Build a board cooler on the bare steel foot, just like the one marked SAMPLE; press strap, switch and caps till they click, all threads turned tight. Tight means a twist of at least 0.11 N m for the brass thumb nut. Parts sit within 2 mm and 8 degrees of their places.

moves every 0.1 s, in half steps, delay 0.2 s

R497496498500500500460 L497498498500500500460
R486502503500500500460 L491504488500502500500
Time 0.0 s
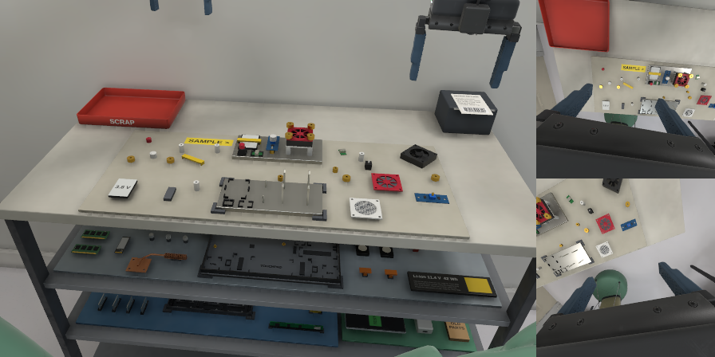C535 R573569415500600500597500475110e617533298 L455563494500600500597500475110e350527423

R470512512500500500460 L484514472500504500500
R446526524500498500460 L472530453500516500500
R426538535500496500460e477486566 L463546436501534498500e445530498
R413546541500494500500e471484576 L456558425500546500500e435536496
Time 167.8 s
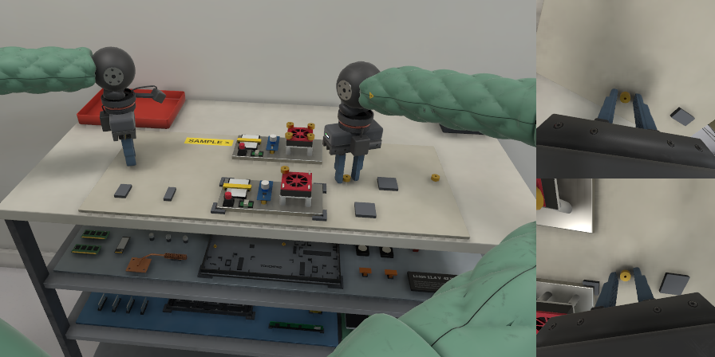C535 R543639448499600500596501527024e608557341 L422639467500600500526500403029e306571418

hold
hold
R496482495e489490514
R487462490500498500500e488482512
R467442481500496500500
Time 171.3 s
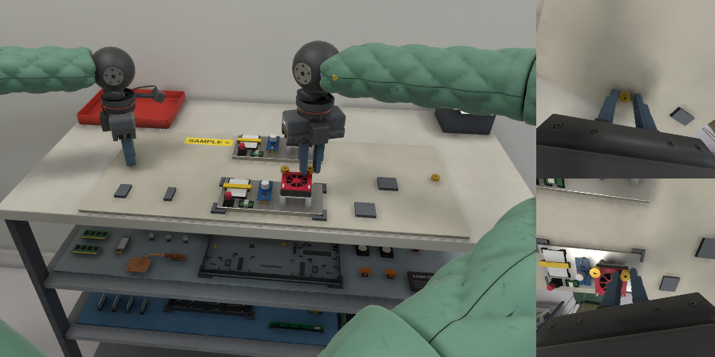C535 R521625436500600500599500514017e605548343 L422639467500600500526500403029e306571418

R500502500502610501500e490488508
R500500500502608501500
R500500500500610500500e487484511
R500500500500610500500
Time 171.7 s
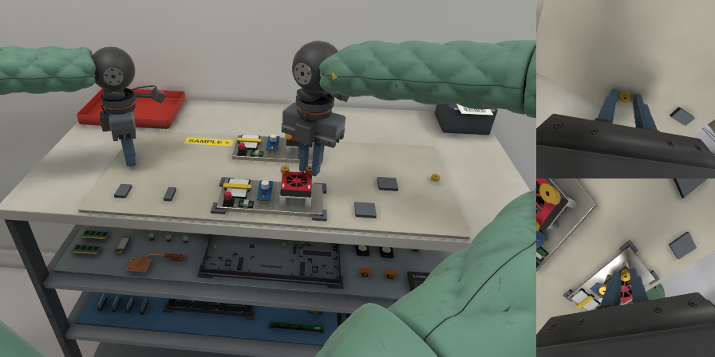C535 R521626436500600500579500439017e604544343 L422639467500600500526500403029e306571418

R500500500500610500500e487482511
R500500500500610500500
R500500500501610498500e484480511
R500500500501610498500
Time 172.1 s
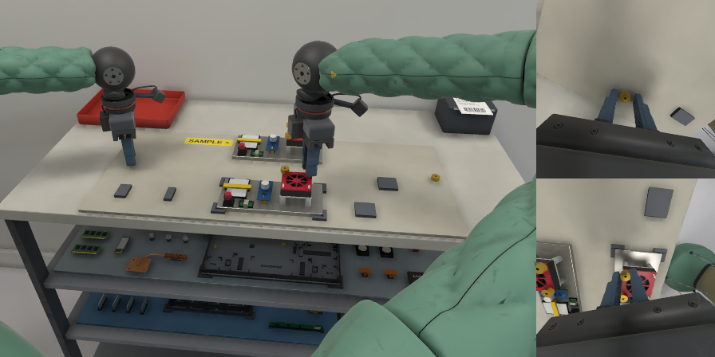C535 R521626436500600500511500401017e602540342 L422639467500600500526500403029e306571418

R500500500501610498500e483480513
R501500498500610500500e481476512
R501500498500610500500
R501500498500608500500e481480512
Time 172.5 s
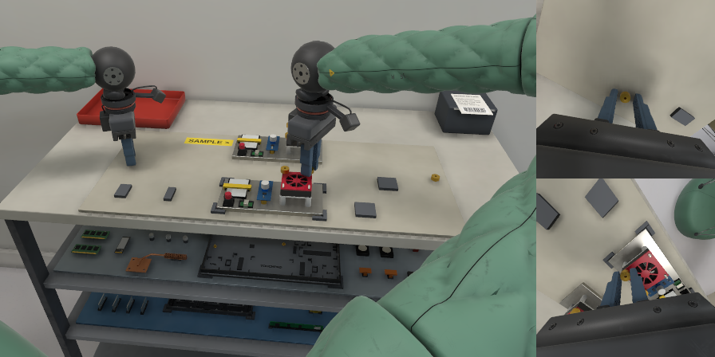C535 R521626436500600500436500423017e599535343 L422639467500600500526500403029e306571418

R501500498500610500500
R501500498501608498500e477476515
R501500498501608498500
R501500498500608500500e473472514
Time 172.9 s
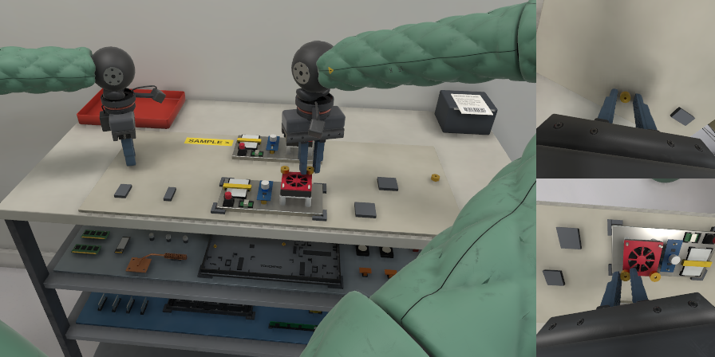C535 R521626436500600500400500492017e597528343 L422639467500600500526500403029e306571418

R501500498500610500500
R501500498500610500500
R499500497500610500500e467470516
R499500497500610500500
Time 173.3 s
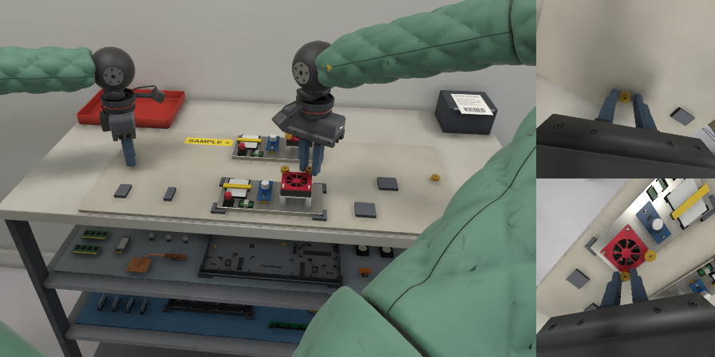C535 R522626436500600500424500565017e592521343 L422639467500600500526500403029e306571418

R499500497498608499500
R499500497498608499500e459464518
R499500497500608500500
R499500497500600500500
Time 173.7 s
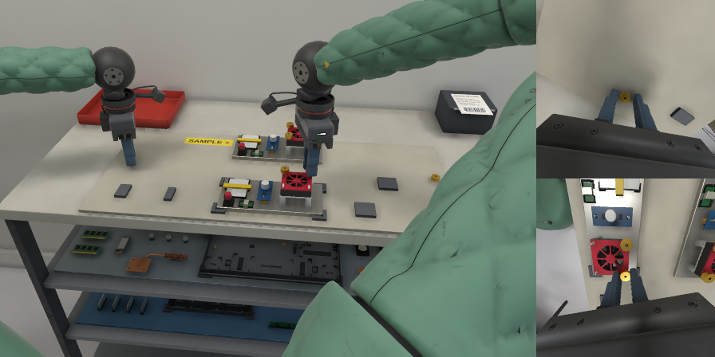C535 R522626436500600499494501600017e587513343 L422639467500600500526500403029e306571418

R499500497500564500500
hold
R499500497500504500500
hold
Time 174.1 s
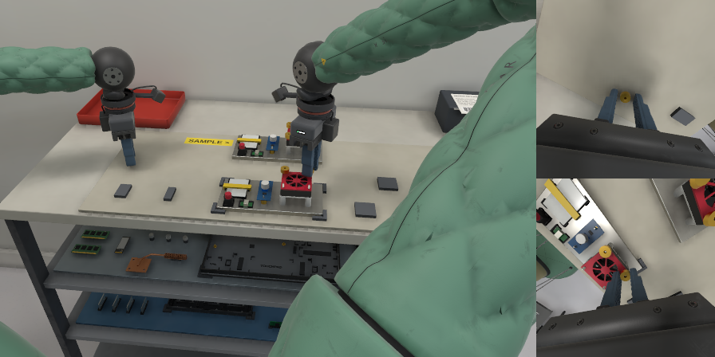C535 R522626436500600500550500586017e580505343 L422639467500600500526500403029e306571418

hold
R499500497500500500510
R499500497500500500507
hold
R501498498500498500500
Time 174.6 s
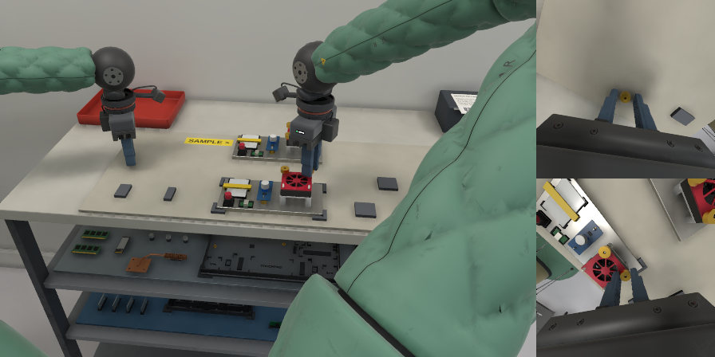C535 R521626436500600500551501586026e579505343 L422639467500600500526500403029e306571418

R499498497500474500500e530546513
R499498497500430500500e573598511
R504498498500398500500
R507498500500386500500
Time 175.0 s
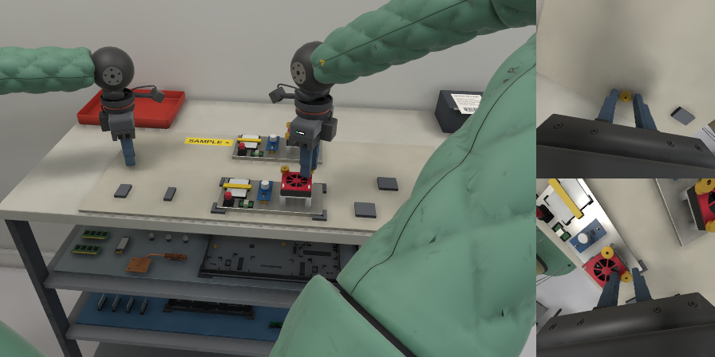C535 R521626436500600499539501592024e581507343 L421639467500600500526500403029e306571418

R501496498500386500500
R498496496500386500500
R499496497500384500500e519546511
R501500498500388500500
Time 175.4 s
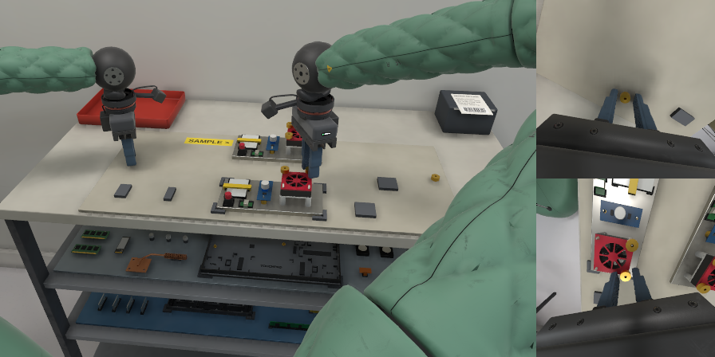C535 R522626436501600499459501591024e593522343 L422639467500600500526500403029e306571418

R500498500502388501500e512538512
R501498498500388500500
R501498498500386500500e510534511
R499498497499386502500
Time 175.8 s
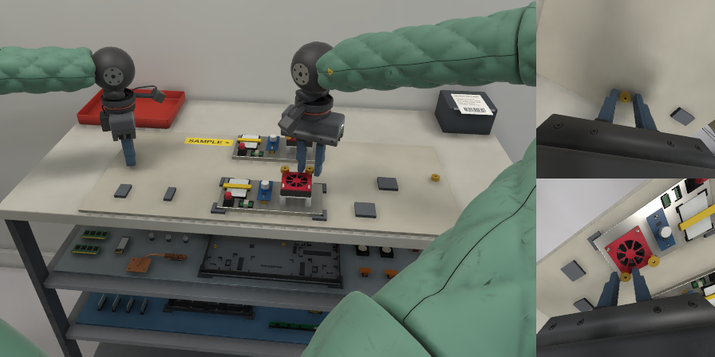C535 R522626436501600500405501531024e597530343 L422639467500600500526500403029e306571418

R499496497500386500500e507534511
R501498498500386500500
R499498497500388500500e505528512
R499500497500388500500
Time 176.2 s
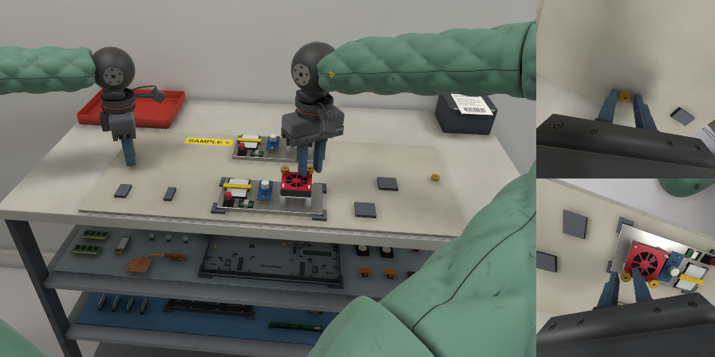C535 R522626436501600500413501450024e600536343 L422639467500600500526500403029e306571418

R498496499502386501500e506528510
R501498498499388502500
R501498498500388500500e503528511
R501498498500386500500
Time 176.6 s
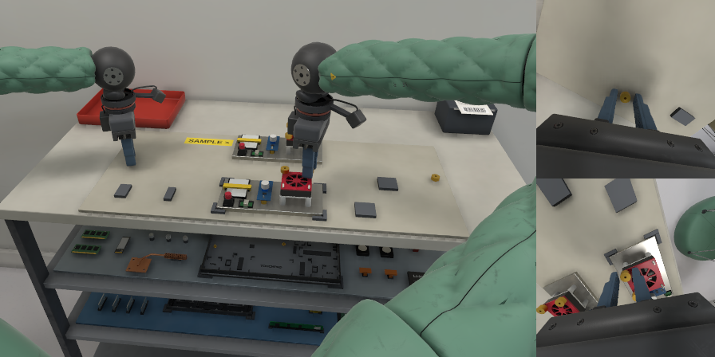C535 R521626436500600501479501402024e602541343 L422639467500600500526500403029e306571418

R499496497500384500500e500524512
R499496497500384500500
R499498497500386500500e500522512
R501500498500388500500
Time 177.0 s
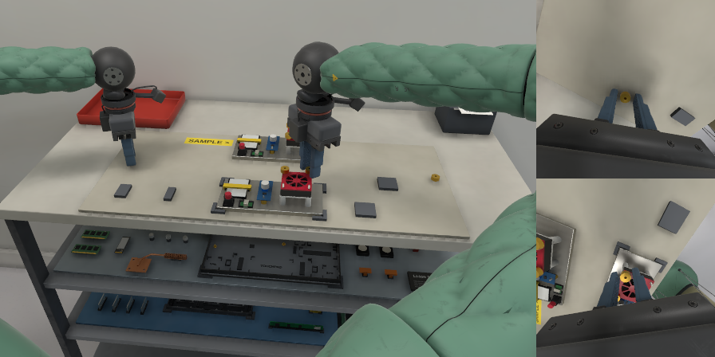C535 R522626436500600500558501419024e604546342 L422639467500600500526500403029e306571418

R500496500500386500500e500524512
R499498497500386500500
R499498497500410500500e497518512
R501498498500454500500
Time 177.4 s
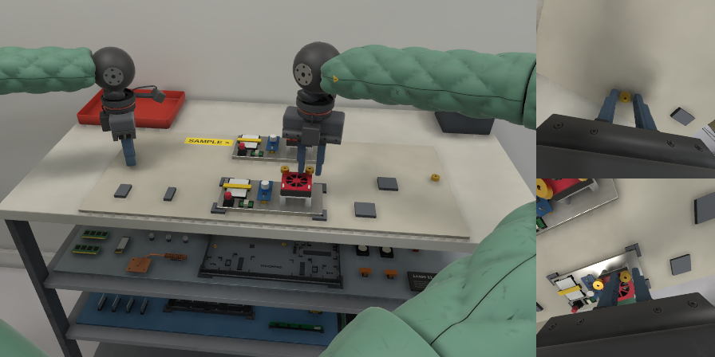C535 R521626436499600500599501488024e605550343 L422639467500600500526500403029e306571418

hold
hold
hold
R499498497500502500483
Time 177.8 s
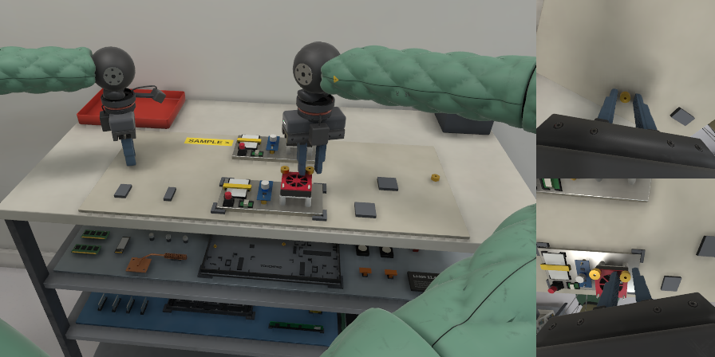C535 R522626436499600500598501519024e606551343 L422639467500600500526500403029e306571418

hold
hold
hold
R499496497500524500500
R501496498500568500500e492494509
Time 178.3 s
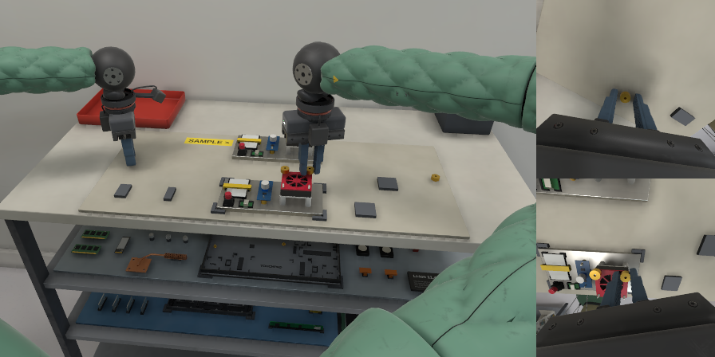C535 R521626436499600500598501518017e606551343 L422639467500600500526500403029e306571418

R501496498500602500500
R501496498500610500500e489486510
R501496498500614500500
R499496497500612500500
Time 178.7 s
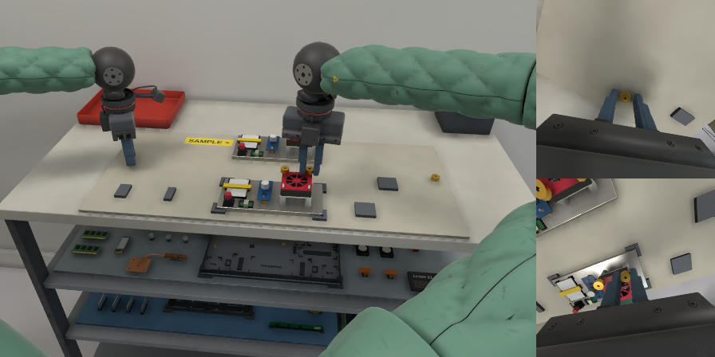C535 R521626436499600500594501465017e605550343 L422639467500600500526500403029e306571418

R499496497500614500500e488488512
R499496497500612500500
R501496498500616500500e487482511
R501496498500614500500
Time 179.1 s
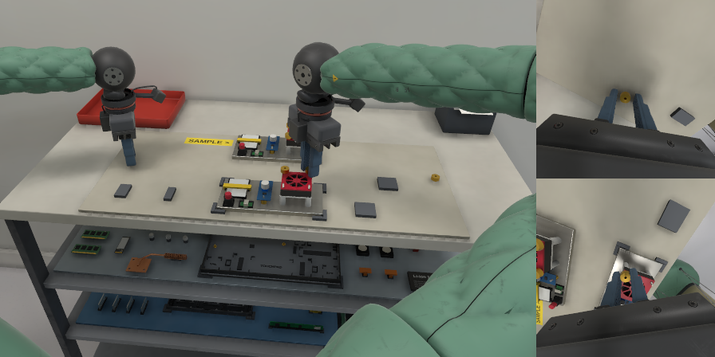C535 R521626436500600501538501407017e604546342 L422639467500600500526500403029e306571418

R501496498500616500500e484480511
R501496498500612500500
R501496498500614500500e483480513
R501496498500614500500
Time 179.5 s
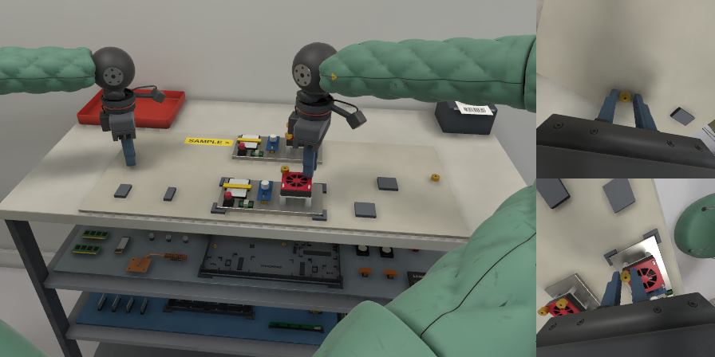C535 R522626436500600501457501410017e603541342 L422639467500600500526500403029e306571418

R501496498500612500500e483478513
R501496498500612500500
R501496498500612500500e480478514
R501496498500616500500
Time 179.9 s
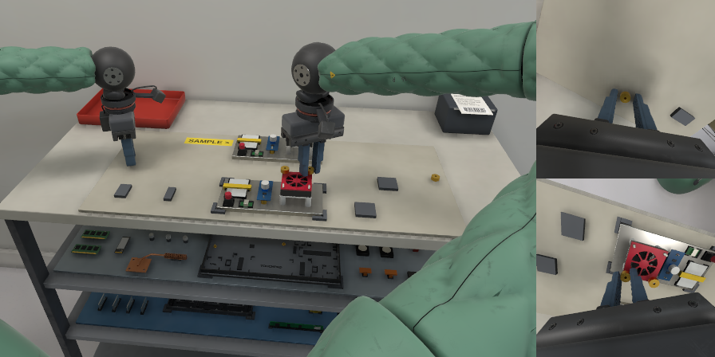C535 R521626436500600500404500471017e600536342 L422639467500600500526500403029e306571418

R501496498500614500500e478476513
R501496498500612500500
R501496498500612500500e476474513
R501496498500614500500
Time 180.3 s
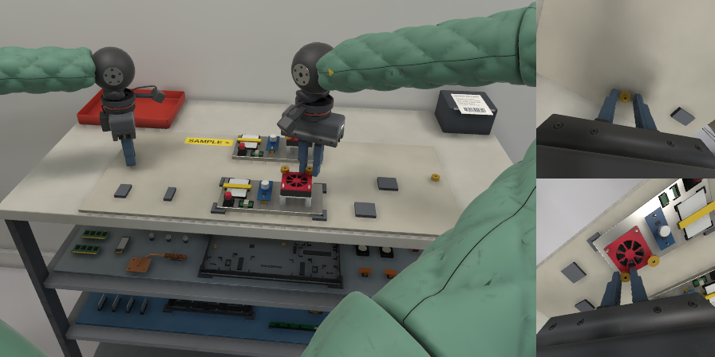C535 R521626436500600500415500552017e597530343 L422639467500600500526500403029e306571418

R501496498500614500500
R501496498500616500500e471468513
R501496498500614500500
R501496498500612500500
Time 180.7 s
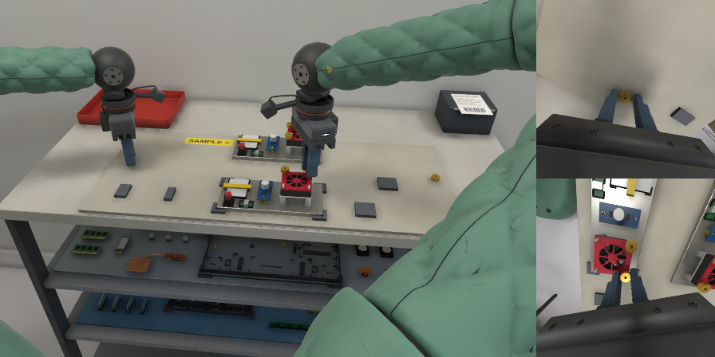C535 R521626436500600500482500598017e594523343 L422639467500600500526500403029e306571418

R501496498500586500500
R501496498500546500500
hold
hold
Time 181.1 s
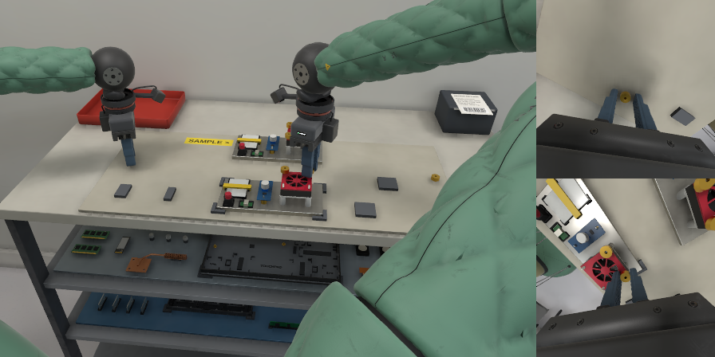C535 R521626436499600500549500587017e589516343 L422639467500600500526500403029e306571418

hold
R501496498500500500510
R501496498500500500507
hold
hold
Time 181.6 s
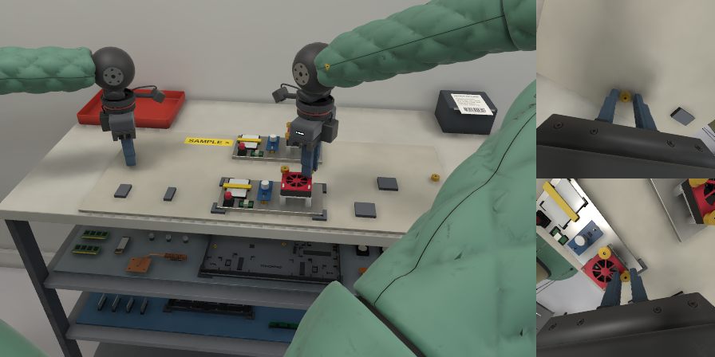C535 R521626436499600500551500586017e588515343 L422639467500600500526500403029e306571418

R500498496500474500500e498512515
R500498496500430500500
R499498497500398500500
R501498498500388500500
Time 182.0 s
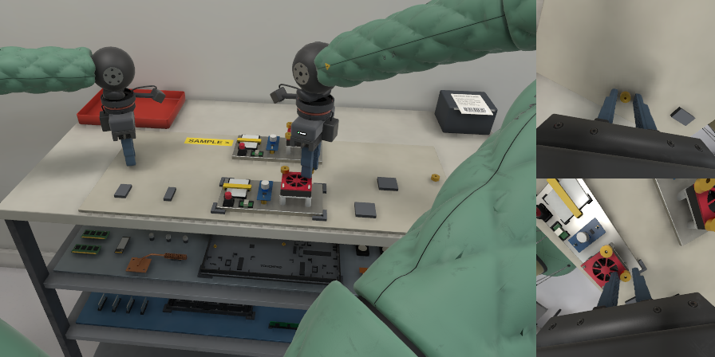C535 R521626436500600500538500592024e588515343 L422639467500600500526500403029e306571418

R503498499500386500500e518544513
R501498498500388500500
R499496497500386500500
R500498496500386500500e514540511
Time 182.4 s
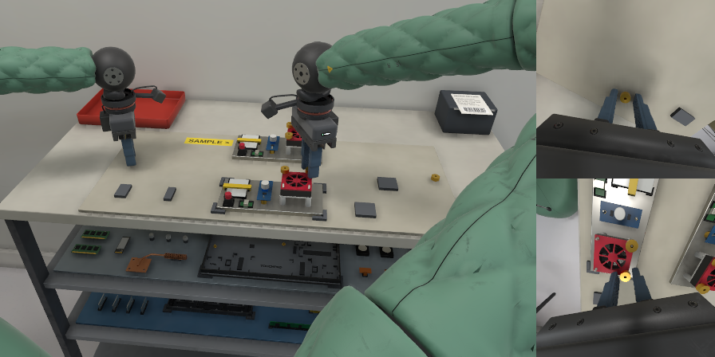C535 R522626436500600499459501591024e594523343 L422639467500600500526500403029e306571418

R501498498500384500500
R501496498500388500500e510534511
R501498498502386501500
R499498497502384501500e510536511
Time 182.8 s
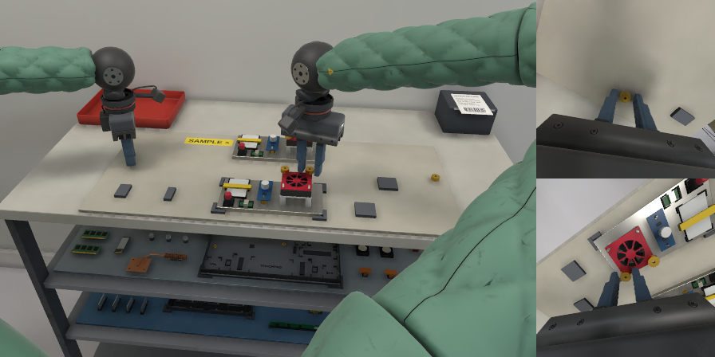C535 R522626436501600499405501531024e597530343 L422639467500600500526500403029e306571418

R499498497500388500500
R501498498500388500500e505530512
R501498498500388500500
R498496499500386500500e505528512
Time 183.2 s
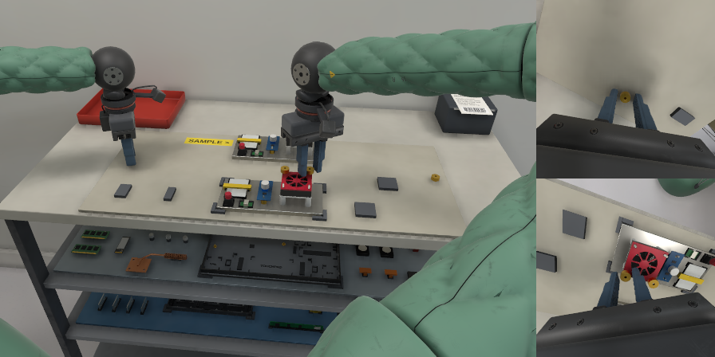C535 R521626436501600500413501450024e601537343 L422639467500600500526500403029e306571418

R499496497500388500500
R499498497500386500500e506530510
R501500498500386500500e504528509
R500498500500386500500
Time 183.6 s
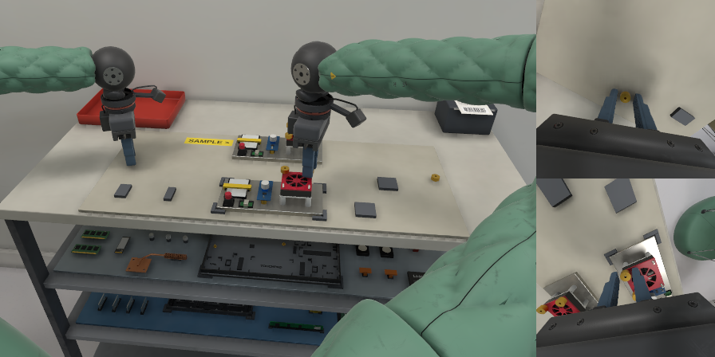C535 R521626436501600500479500402024e603541343 L422639467500600500526500403029e306570418

R501498498500388500500e503528511
R499496497500388500500e501522510
R499496497500386500500
R499498497500388500500e500524512
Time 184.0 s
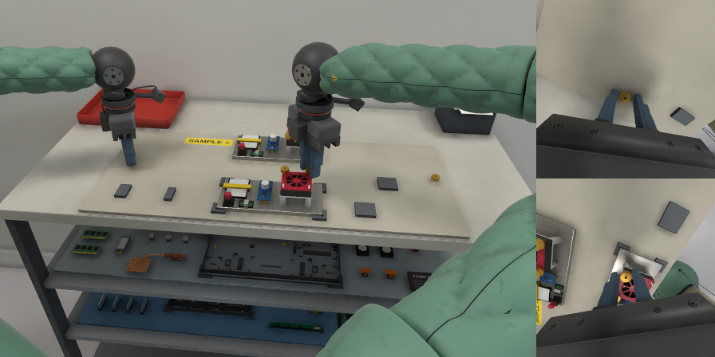C535 R522626436500600501558500419024e604546343 L422639467500600500526500403029e306571418

R501498498500388500500
R499498497500386500500e497518512
R501498498500412500500
R501496498500456500500
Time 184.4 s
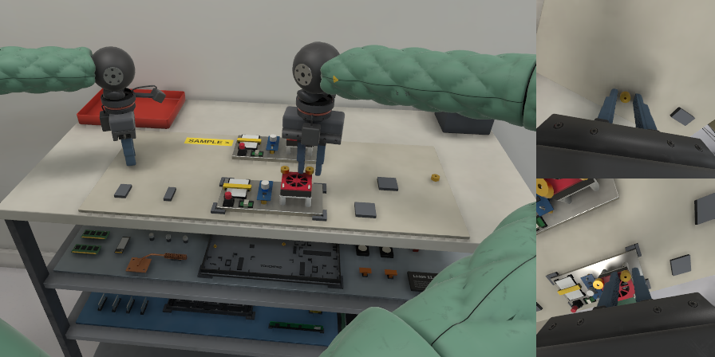C535 R521626436499600500599501489024e606550343 L422639467500600500526500403029e306571418

hold
hold
hold
R499498497500500500483
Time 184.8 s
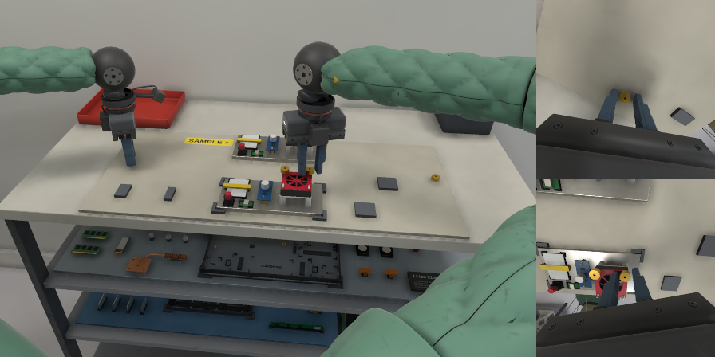C535 R522626436499600500598501519024e606551343 L422639467500600500526500403029e306571418

hold
hold
hold
hold
hold
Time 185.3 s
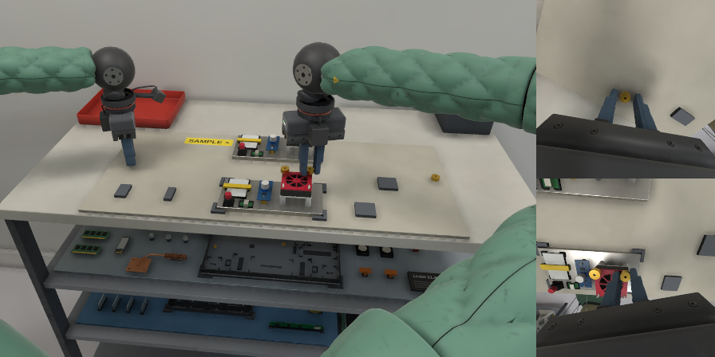C535 R521626436499600500598501519016e606552343 L422639467500600500526500403029e306571418

R500496500500526500500
R500496500500570500500
R500496500500600500500e492490509
R501496498500610500500
R501496498500614500500e490486508
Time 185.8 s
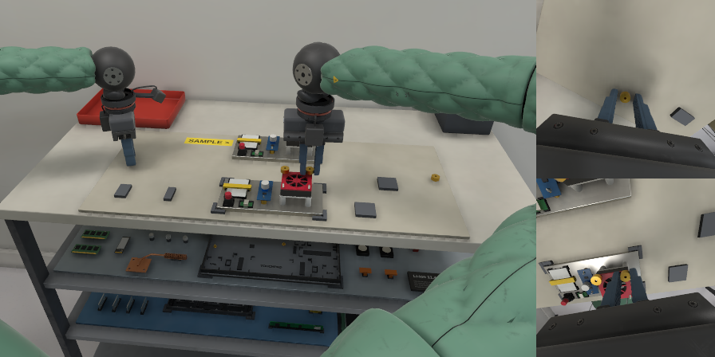C535 R521626436499600500599501486016e606551343 L422639467500600500526500403029e306571418

R501496498501614498500
R501496498501614498500e487482511
R501496498500616500500
R501496498500614500500e487482511
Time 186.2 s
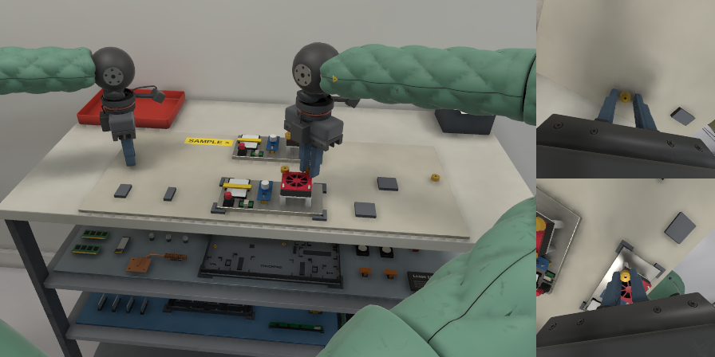C535 R521626436500600500557500418016e605548343 L422639467500600500526500403029e306571418

R501496498500612500500
R501496498500614500500e487482511
R501496498500612500500
R502496497500612500500e483480513
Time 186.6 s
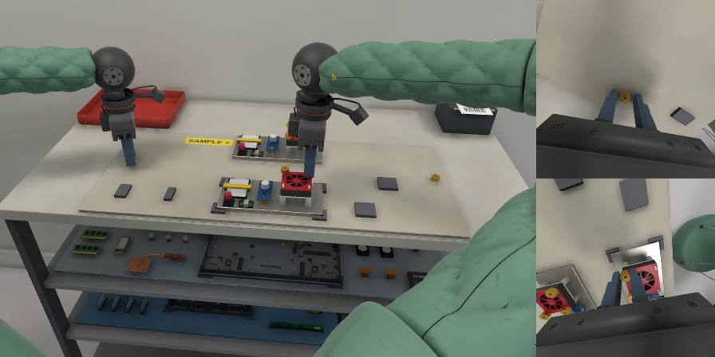C535 R521626436500600500476500403016e603543342 L422639467500600500526500403029e306571418

R502496497498614499500
R502496497498614499500e480476514
R501496498501612498500
R501496498501614498500
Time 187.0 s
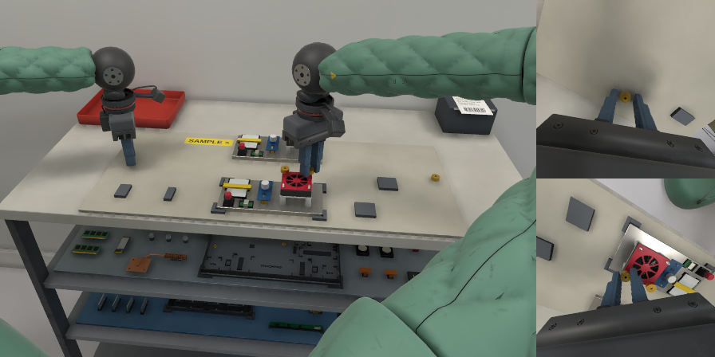C535 R522626436500600500412500452016e601538342 L422639467500600500526500403029e306571418

R501496498500616500500e481478512
R501496498500612500500
R501496498500614500500
R501496498500612500500e476472513
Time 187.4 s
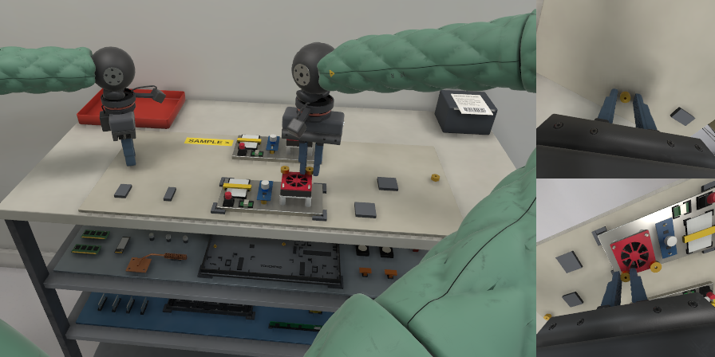C535 R521626436500600500406500534016e599532343 L422639467500600500526500403029e306571418

R501496498498616499500
R501496498498614499500
R501496498499612497500e473470514
R501496498501612498500
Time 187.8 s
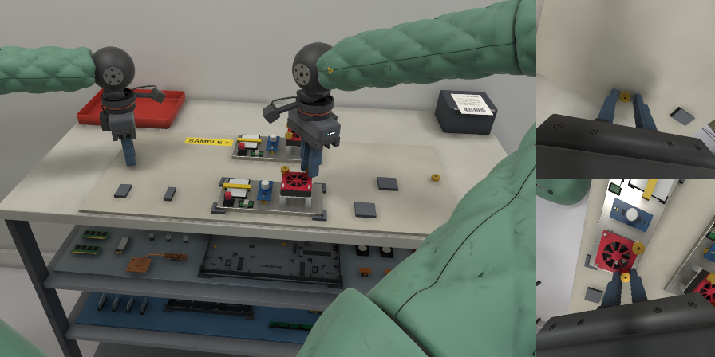C535 R521626436500600499461500592016e595525343 L422639467500600500526500403029e306571418

R501496498500614500500e467466513
R501494498500590500500
R501494498500546500500
hold
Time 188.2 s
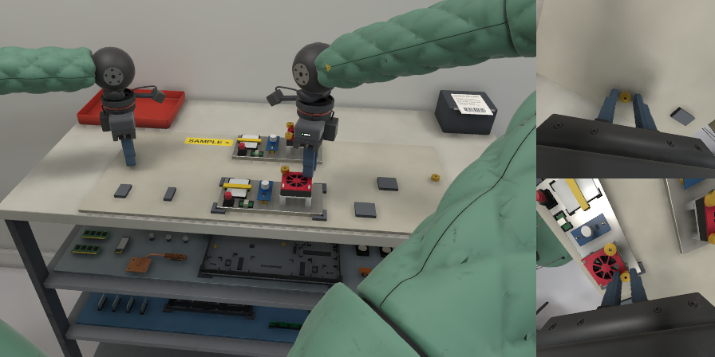C535 R521626436499600500541500591016e590518343 L422639467500600500526500403029e306571418

hold
R501494498500500500510
R501494498500500500508
hold
hold
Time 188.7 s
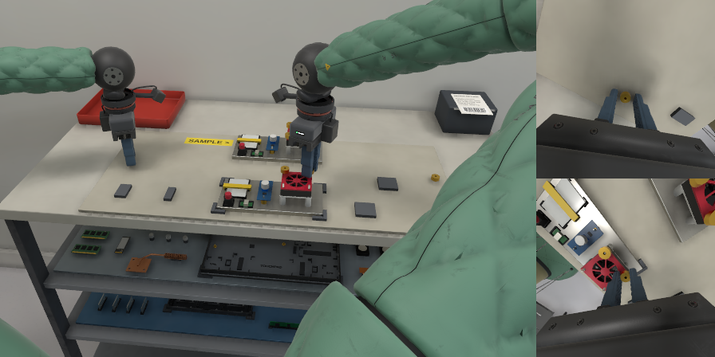C535 R521626436499600500551501586016e588515343 L422639467500600500526500403029e306571418

R500498496500492500500
R500500496500454500500
R501498498500412500500
R501498498500390500500e520548517
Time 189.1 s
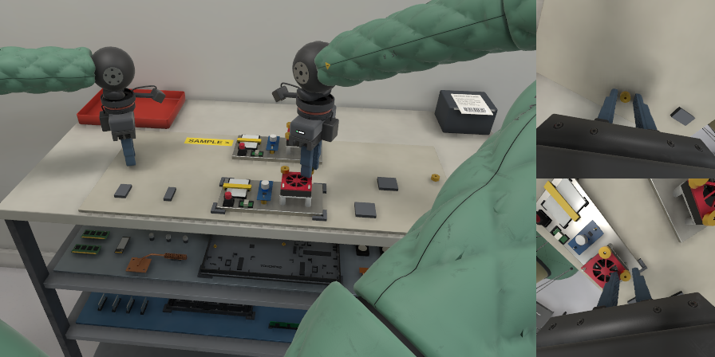C535 R521626436499600500549500587024e589515342 L422639467500600500526500403029e306571418

R501498498500386500500
R499498497500384500500
R502498497500386500500e514540511
R502498497500388500500
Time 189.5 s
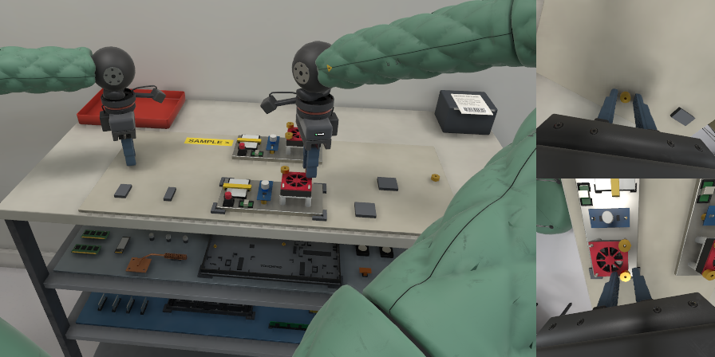C535 R521626436500600499479501598024e593523343 L422639467500600500526500403029e306571418

R499498497500388500500
R499498497502384501500e512538512
R501498498502386501500
R501498498500386500500
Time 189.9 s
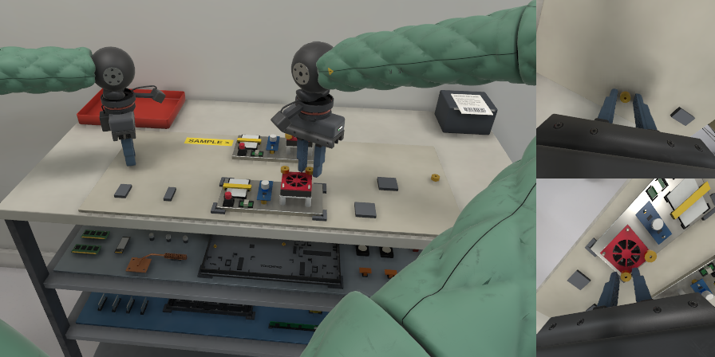C535 R521626436501600499413501550024e597531343 L422639467500600500526500403029e306571418

R501498498500386500500e506532513
R500498500500388500500
R499496497500384500500e506530510
R499498497500386500500
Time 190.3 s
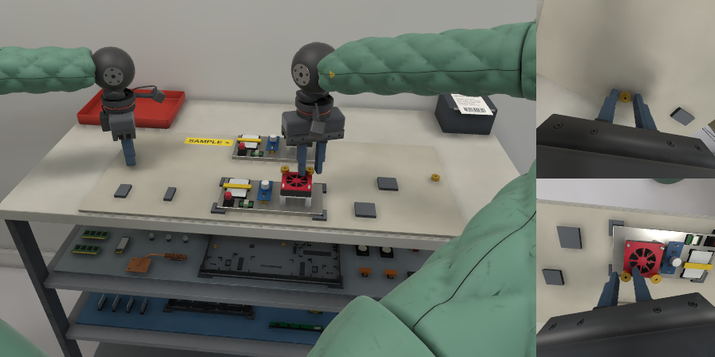C535 R522626436501600500405501470024e600536343 L422639467500600500526500403029e306571418

R501496498502386501500e503528511
R501498498500388500500
R499498497500386500500e503526511
R499498497500386500500
